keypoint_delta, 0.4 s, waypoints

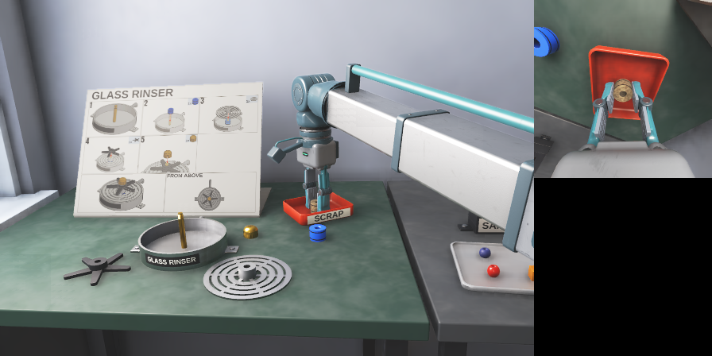R 86 337 906, 0 100 0, -51 0 86, 28. Base. Camera 362, -2 29 96, 100 6 0

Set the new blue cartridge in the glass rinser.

R500503500507500488493500512
